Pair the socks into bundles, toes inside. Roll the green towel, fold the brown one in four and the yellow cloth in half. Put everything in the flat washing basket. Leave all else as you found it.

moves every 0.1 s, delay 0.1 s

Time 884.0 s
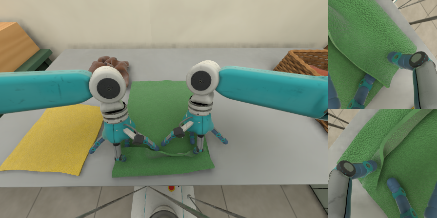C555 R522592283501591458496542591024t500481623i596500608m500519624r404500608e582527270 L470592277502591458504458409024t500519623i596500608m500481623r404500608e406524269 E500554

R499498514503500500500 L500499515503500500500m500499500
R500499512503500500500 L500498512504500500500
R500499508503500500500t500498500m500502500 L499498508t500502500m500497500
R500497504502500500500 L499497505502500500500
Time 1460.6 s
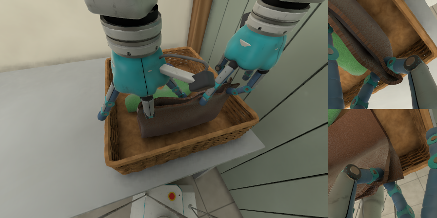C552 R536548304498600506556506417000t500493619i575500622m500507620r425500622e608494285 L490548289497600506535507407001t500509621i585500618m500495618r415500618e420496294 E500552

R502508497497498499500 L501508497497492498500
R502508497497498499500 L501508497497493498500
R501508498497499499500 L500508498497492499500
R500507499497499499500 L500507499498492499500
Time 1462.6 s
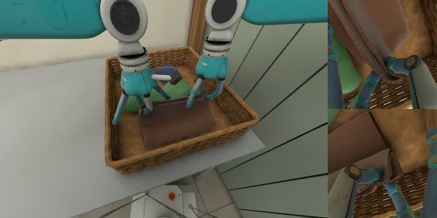C552 R531568319505599484561484422000t500494619i575500622m500507620r425500622e590499291 L485567304504599484556484419001t500510621i585500618m500496618r415500618e415505289 E500552

R498509506 L497510506
R498509506499500500500 L497509505499500500500
R499509505 L498508504499500500500
R499508504499500499500 L498508504
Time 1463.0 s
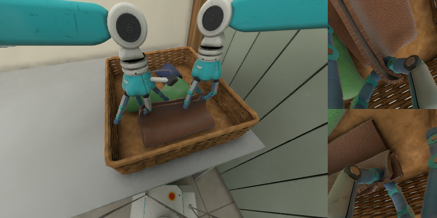C552 R530573322506598481560481423000t500494619i575500622m500507620r425500622e584501291 L484573307505598481556481420001t500510622i585500618m500496618r415500618e417507288 E500552

R499508504 L498509504
R499508504 L498509503499500500500
R499508503500500500500 L498508503e503500500
R499508503499500500500 L498508503499500499500
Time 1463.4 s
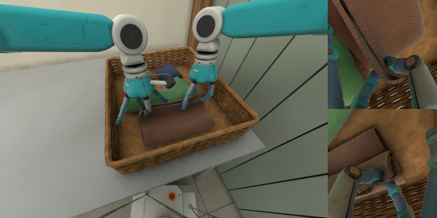C552 R529576324506598480560480423000t500494619i575500622m500507620r425500622e581503291 L484576309506598480556480420001t500510622i585500618m500496618r415500618e418508287 E500552

R499508502 L498507502
R500507501 L498507501
R500504500 L499504500
hold
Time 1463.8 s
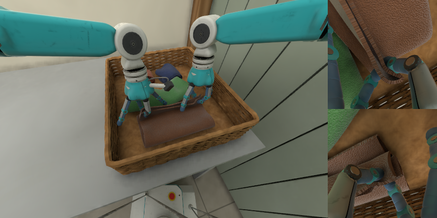C552 R529581325506598479560480423000t500494619i575500622m500507620r425500622e577504291 L483581310507597479556479420001t500510622i585500618m500496618r415500618e419509287 E500552

hold
hold
R501499499499500499500
hold
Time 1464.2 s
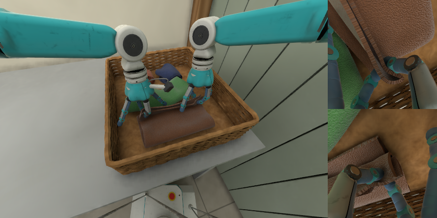C552 R529581325507597479560479423000t500494619i575500622m500507620r425500622e576504291 L483581310507597479556479420001t500510622i585500618m500496618r415500618e419509287 E500552

R500498500500500500500
hold
hold
R501499499
hold
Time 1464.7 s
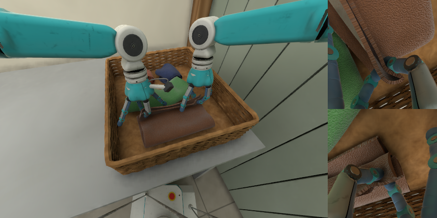C552 R529581325507597478560479423000t500494619i575500622m500507620r425500622e576504291 L483581310507597479556479420001t500510622i585500618m500496618r415500618e419509287 E500552

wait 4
R500502501499501499500 L499502501498499500500
R499505503 L498505503
R499505504498502499500 L498506503498499500500
R499505503498502499500 L498505502498499499500
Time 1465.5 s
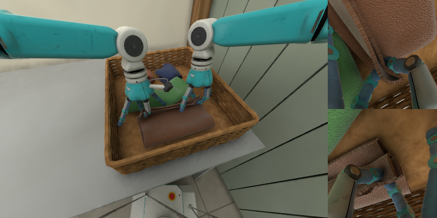C552 R529582326507597477559478423000t500494619i575500622m500507620r425500622e574505291 L483582311507597477557477421001t500510622i585500618m500496618r415500618e420509287 E500552

R499505502498502499500 L499505502498499500500
R499505501499501499500 L499505502498499500500
R500504501499501499500 L499504501499498500500
R500504500499501499500 L499504500499498500500
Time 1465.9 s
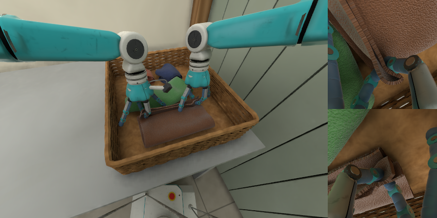C552 R528585327508596475557475422000t500494619i575500622m500508620r425500622e569505290 L482585312508596474558475422001t500510622i585500618m500496618r415500618e422510286 E500552

hold
hold
L499500499
hold
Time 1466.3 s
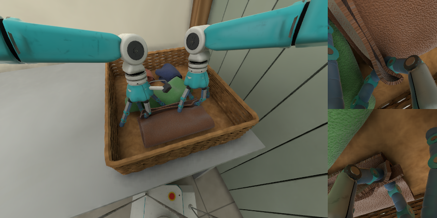C552 R528586327508596474556474421000t500494619i575500622m500508620r425500622e566506290 L482586312508596473559474423001t500510621i585500618m500496618r415500618e423511286 E500552

hold
hold
hold
hold
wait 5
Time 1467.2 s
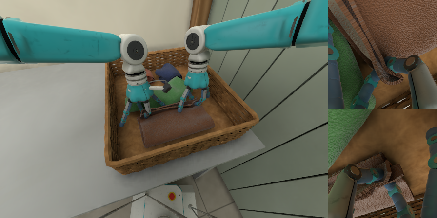C552 R528586327508596474556474421000t500494619i575500622m500508620r425500622e567506290 L482586312508596473559474423001t500510621i585500618m500496618r415500618e423511286 E500552

hold
hold
hold
hold
hold
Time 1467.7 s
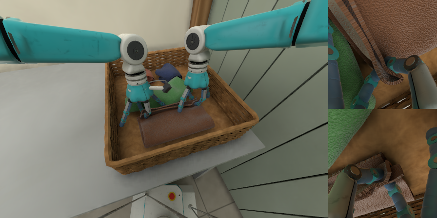C552 R528586327508596474556474421000t500494619i575500622m500508620r425500622e567506290 L482586312508596473559474423001t500510621i585500618m500496618r415500618e423511286 E500552

hold
hold
hold
hold
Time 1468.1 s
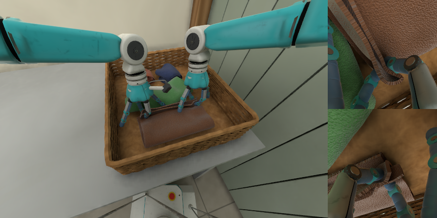C552 R528586327508596474556474421000t500494619i575500622m500508620r425500622e567506290 L482586312508596473559474423001t500510621i585500618m500496618r415500618e423511286 E500552

R501499500501500500500m500474479 Lt500480486m500521484
Rt500513492m500477483 L500499499501501500500t500482488m500518487
R500499499501499500500t500510494m500481487 L500499500502501501500t500486491m500514491
R500498499502499500500t500508496m500483489 L500499500502501501500t500487493m500512493
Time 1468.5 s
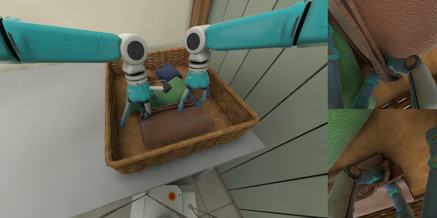C552 R528586328508596475556475421001t500494619i575500622m500508621r425500622e567506290 L482586312508596474558474423001t500510622i585500618m500496618r415500618e423511286 E500552

R500497499502499501500t500505497i505500497m500488492r495500497 L500498500t500491495i503500498m500507496r497500498
R500497499t500497501i513500493m500499498r488500494 L500497500502501500500t500499499i504500497m500497502r493500495
R500497500501500500500t500492503i516500491m500507502r480500487 Lt500505501i509500493m500490505
R500496500502499500500t500490503m500509502 L500497499502501500500t500507501m500488505r491500492
